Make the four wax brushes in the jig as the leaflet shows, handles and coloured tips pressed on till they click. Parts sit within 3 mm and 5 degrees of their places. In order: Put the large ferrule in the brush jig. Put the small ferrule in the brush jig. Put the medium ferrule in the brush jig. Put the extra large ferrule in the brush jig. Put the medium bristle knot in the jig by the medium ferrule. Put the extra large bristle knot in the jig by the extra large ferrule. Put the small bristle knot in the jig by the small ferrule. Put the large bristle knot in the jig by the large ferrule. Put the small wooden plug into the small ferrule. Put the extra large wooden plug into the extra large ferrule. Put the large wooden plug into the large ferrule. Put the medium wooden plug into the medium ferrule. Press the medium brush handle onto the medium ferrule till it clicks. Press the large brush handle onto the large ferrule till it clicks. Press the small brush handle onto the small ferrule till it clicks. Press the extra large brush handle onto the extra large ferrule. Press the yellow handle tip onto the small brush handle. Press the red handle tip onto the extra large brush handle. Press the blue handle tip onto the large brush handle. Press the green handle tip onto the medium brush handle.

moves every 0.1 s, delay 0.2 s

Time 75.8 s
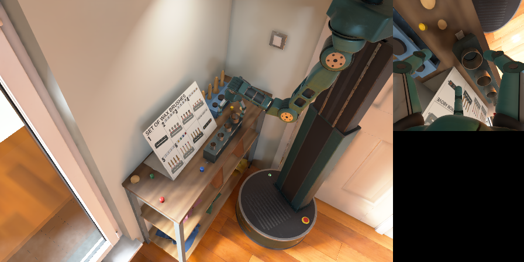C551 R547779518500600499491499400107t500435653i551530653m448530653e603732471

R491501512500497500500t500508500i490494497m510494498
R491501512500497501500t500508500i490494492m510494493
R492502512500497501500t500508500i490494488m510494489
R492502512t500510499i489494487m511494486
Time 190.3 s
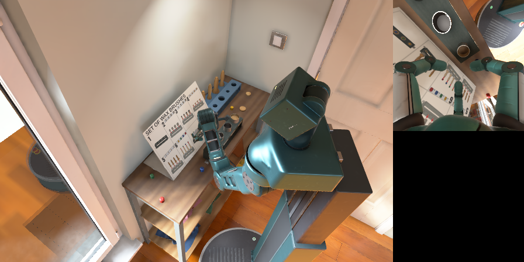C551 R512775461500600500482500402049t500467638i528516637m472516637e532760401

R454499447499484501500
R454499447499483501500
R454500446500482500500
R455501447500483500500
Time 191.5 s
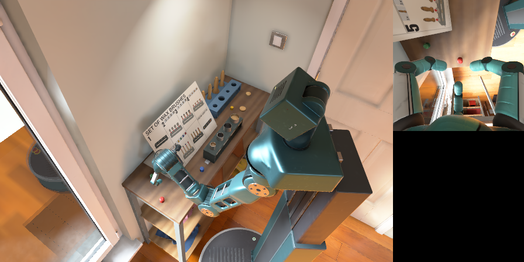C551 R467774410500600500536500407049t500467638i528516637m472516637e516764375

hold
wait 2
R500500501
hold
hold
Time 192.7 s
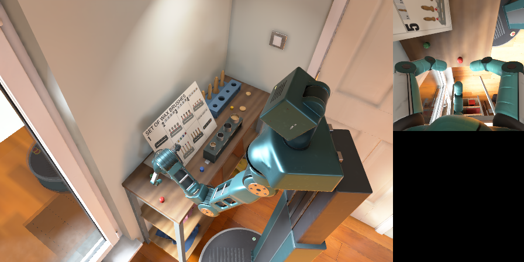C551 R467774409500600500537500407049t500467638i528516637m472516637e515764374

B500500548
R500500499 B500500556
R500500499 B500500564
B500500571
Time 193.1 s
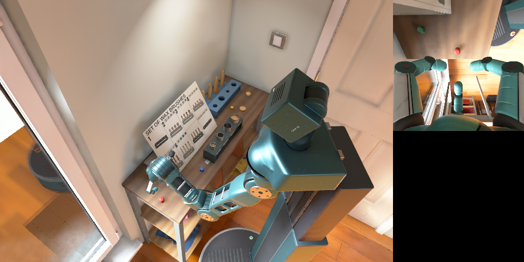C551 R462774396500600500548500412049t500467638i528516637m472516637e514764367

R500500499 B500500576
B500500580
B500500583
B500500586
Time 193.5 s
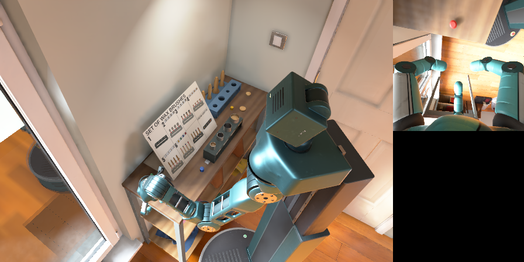C551 R457774376500600500562500422049t500467638i528516637m472516637e513764358

B500500586
B500500586
B500500584
B500500581
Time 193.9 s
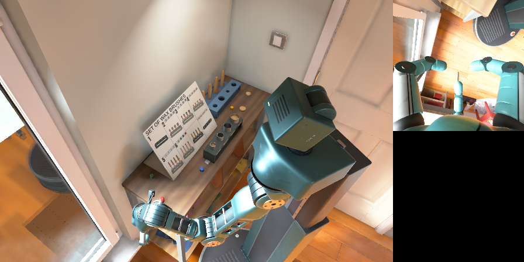C551 R456774345500600500581500442049t500467638i528516637m472516637e516764341

B500500578
B500500572
B500500566
B500500558
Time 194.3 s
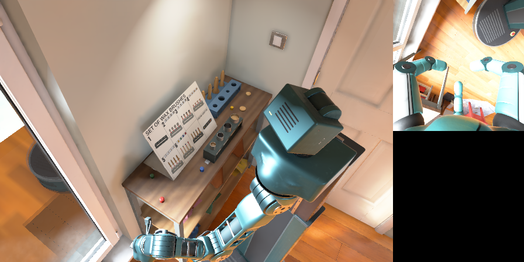C551 R461774322500600500591500459049t500467638i528516637m472516637e520764332

B500500551
B500500542
B500500532
R500500501 B500500522
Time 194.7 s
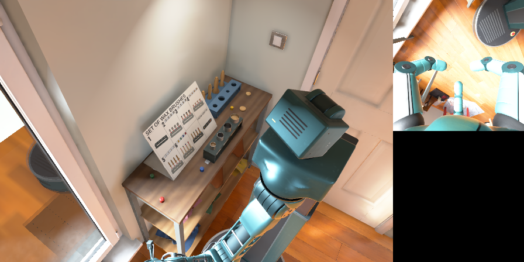C551 R469774304500600500597500475049t500467638i528516637m472516637e526764324

B500500512
R499500501 B498500504
R499500501 B493500500
B484500499
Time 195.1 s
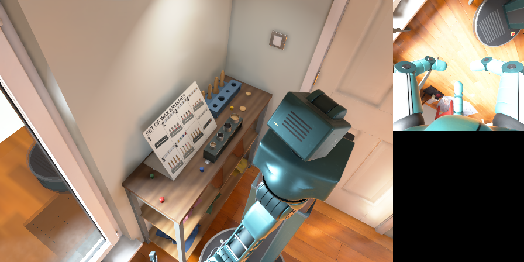C551 R474774297500600500598500482049t500467638i528516637m472516637e528764321

B475500499
B466500499
B459500500
B451500500
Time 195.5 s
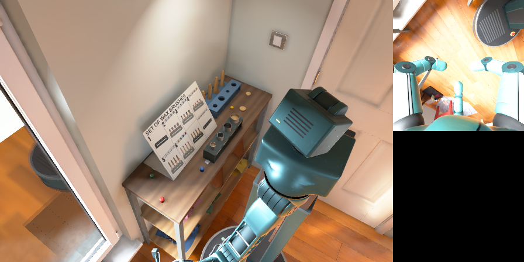C551 R476774302500600500598500482049t500467638i528516637m472516637e531764325

B445500500
B439500500
B435500500
B430500500
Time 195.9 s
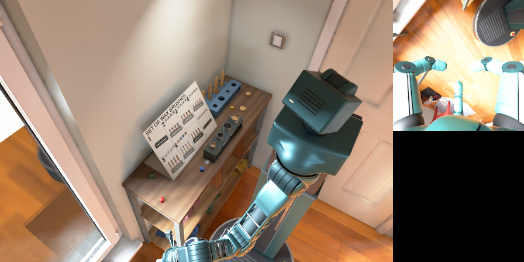C551 R489774320500600500598500482049t500467638i528516637m472516637e546764346

B427500500
B425500500
B425500500
B425500500
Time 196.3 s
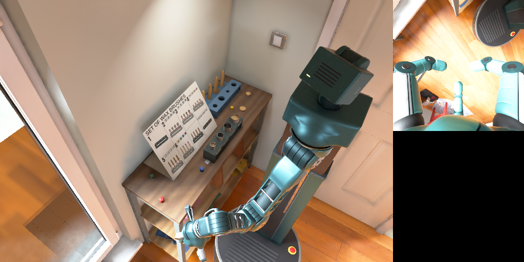C551 R503774341500600500598500482049t500467638i528516637m472516637e558764364

B427500500
B429500500
B432500500
B436500500
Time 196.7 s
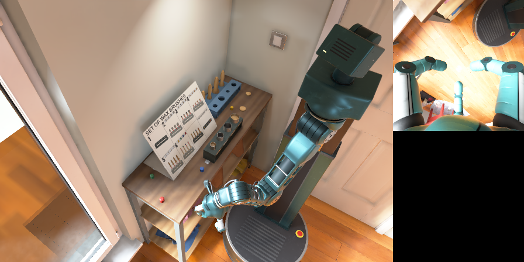C551 R522774370500600500598500482049t500467638i528516637m472516637e579764396

B442500500
B448500500
B455500500
B462500500
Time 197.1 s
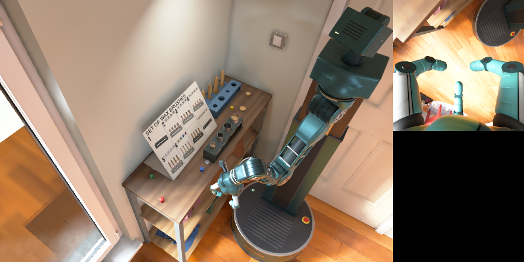C551 R535774389500600500598500482049t500467638i528516637m472516637e590764412

B470500500
B479500500
B488500500
hold
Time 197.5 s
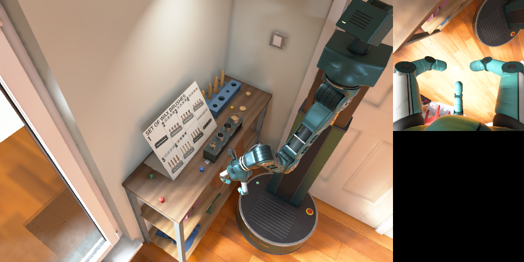C551 R545774403500600500598500482049t500467638i528516637m472516637e600764427

B500500495
B501500488
B500500480
B500500473
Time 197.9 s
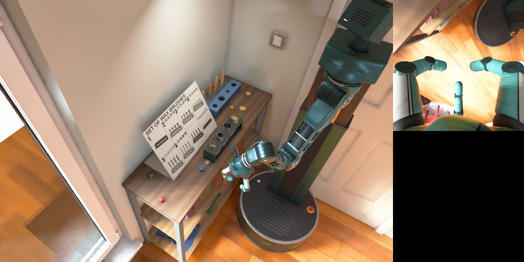C551 R546774405500600500598500482049t500467638i528516637m472516637e601764428

R500499502 B500500466
B500500458
B500500452
B500500446
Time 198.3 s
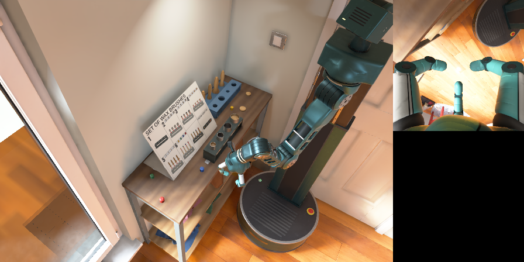C551 R541774413500600500596500474049t500467638i528516637m472516637e597764432

R500500501500501500500 B500500441
B500500436
B500500431
B500500425
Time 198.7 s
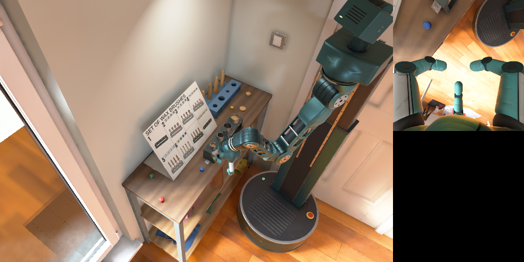C551 R535774428500600500592500461049t500467638i528516637m472516637e593764438

B500500421
B500500418
B500500416
B500500413
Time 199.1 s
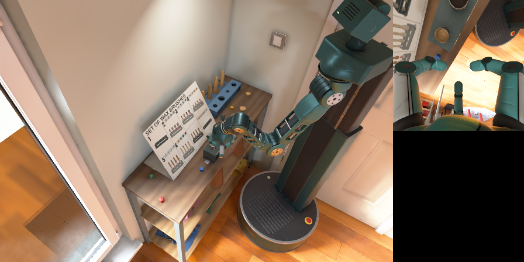C551 R529774454500600500580500440049t500467638i528516637m472516637e588764452

B500500412
B500500410
B500500410
B500500409
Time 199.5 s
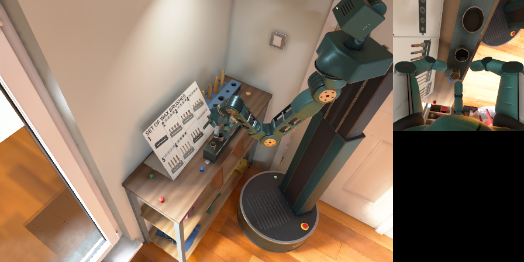C551 R530774483500600500563500422049t500467638i528516637m472516637e586764466

R500500501 B500500411
B500500412
B500500414
B500500417
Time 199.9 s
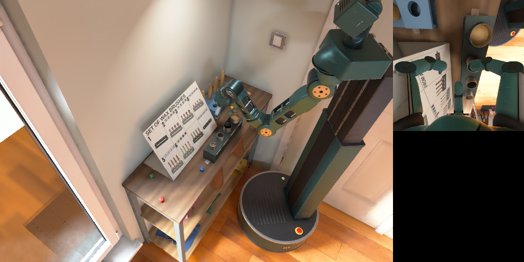C551 R538774511500600500541500409049t500467638i528516637m472516637e588764481

B500500421
R500500499 B500500424
B500500428
B500500433
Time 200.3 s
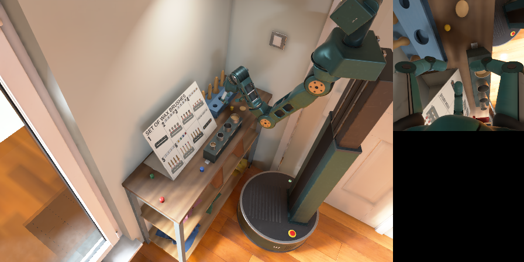C551 R549774532500600500521500402049t500467638i528516637m472516637e591764490

B500500439
B500500444
B500500450
B500500457
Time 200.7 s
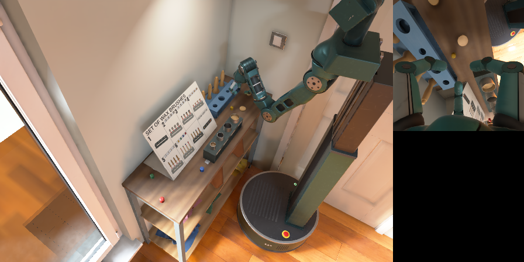C551 R565774550500600500500500400049t500467638i528516637m472516637e599764501

R499500499 B500500464
B500500471
B500500478
B500500485
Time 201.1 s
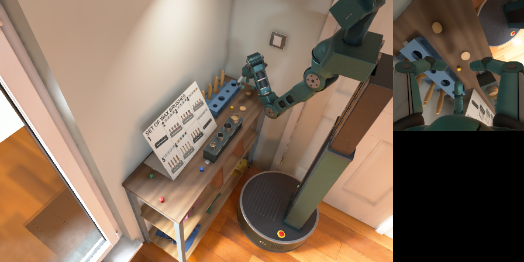C551 R575774558500600500489500401049t500467638i528516637m472516637e602764505

R499499500500499500500
hold
hold
R500500499
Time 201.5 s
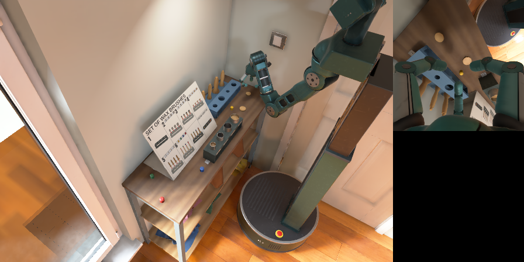C551 R579774561500600500485500401049t500467638i528516637m472516637e604764507

hold
hold
hold
R497508495500498500500t500501499
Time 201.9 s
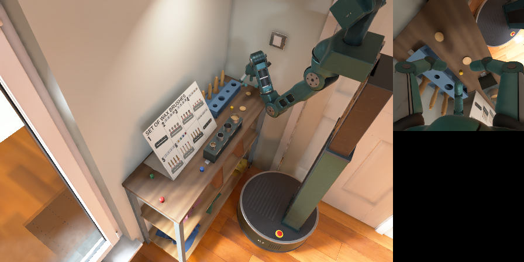C551 R579774561500600500485500401049t500467638i528516637m472516637e604764507

R494518490500495500500
R489532482500491500500
R486541477500488500500
R485545475500487500500
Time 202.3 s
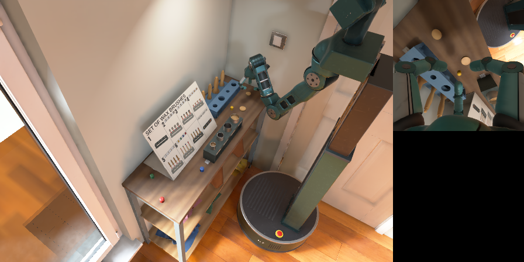C551 R577779558500600500490500401048t500468637i528516637m472516637e605765504

R486543477500488500500
R490534485500491501500
R495524492500494501500
R499512498
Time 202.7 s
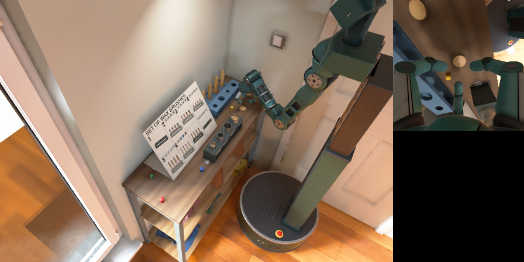C551 R571798548501600500508500400048t500468637i528516637m472516637e613771490

hold
hold
hold
R500507500
R500515500
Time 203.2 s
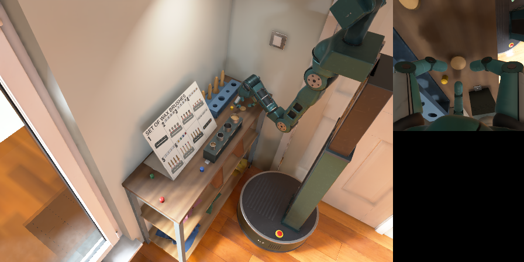C551 R570801548500600500511500401048t500468637i528516637m472516637e615771488

R500520500
R500520500
R500517500
R500512500
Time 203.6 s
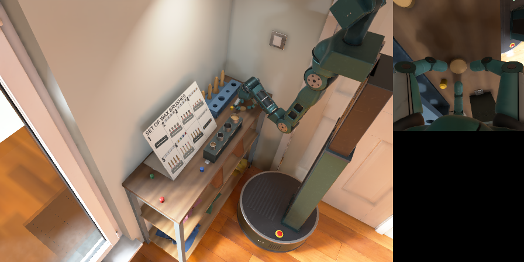C551 R570807548500600500511500401048t500468637i528516637m472516637e616772486

R500506500
hold
hold
Rt500504500i496498500m504498500
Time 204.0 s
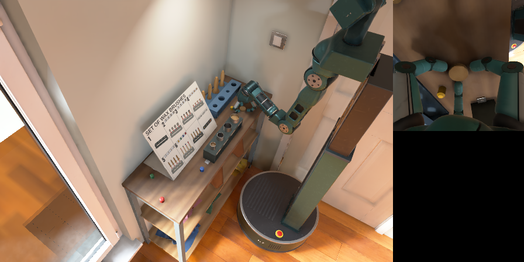C551 R570811548500600500511500401048t500468637i528516637m472516637e617772485

hold
Rm504498500
Rt500504500i495497500m505497500
Rt500505500i495497500m505497500
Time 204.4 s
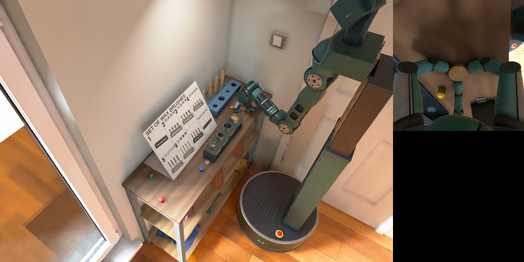C551 R570811548500600500511500401041t500472637i525514637m475514637e617772485

Ri495497500m505497500
Rt500500499i498499498m503498498
Rt500504497i493496495m508496495
Rt500508494i488493491m512493491
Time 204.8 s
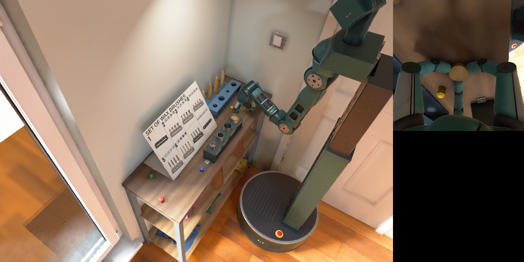C551 R570811548500600500511500401035t500474637i522513637m478513638e617772485

Rt500509495i487493492m513493492
R500495500501498500500
R499486498501495500500i489493494
R494474491500491500500
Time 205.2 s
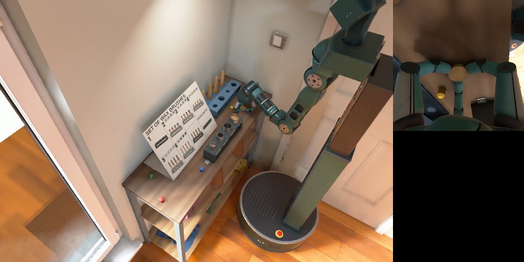C551 R570811548500600500511500401032t500475635i521512635m479512636e617772485

R487463480499485500500
R480457470499481500500
R474454465499480501500
R471457460498481500500
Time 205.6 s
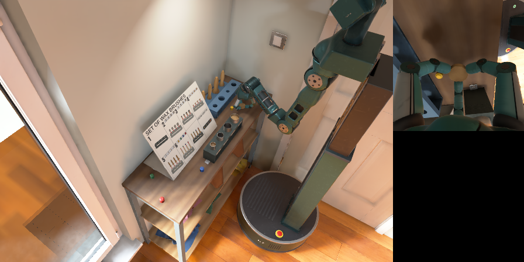C551 R567799542500600500527500404032t500475636i521512635m479512636e616772486

R470464454498480500500
R471474447499480500500
R473484441500480499500
R477490440500481499500
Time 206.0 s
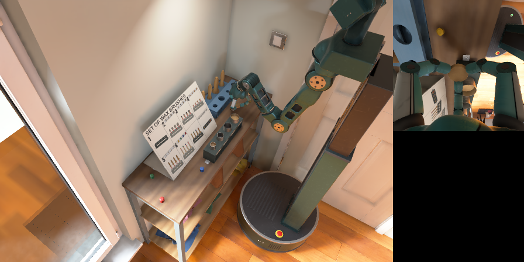C551 R554782523499600500555500417032t500475636i521512635m479512636e607770486

R479491443500481499500
R482491453499484500500
R486494465499486500500
R491500478499489501500
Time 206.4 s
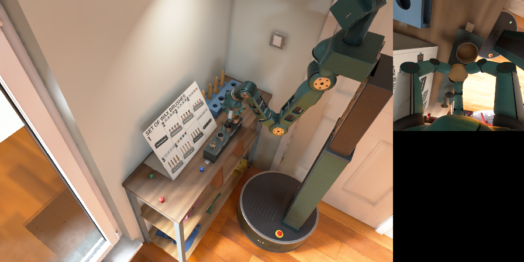C551 R545778500501600501575500433032t500475636i521512635m479512636e602769481

R495504488499491501500
R498507495499494500500
R500507498500497500500
R500506500500499500500
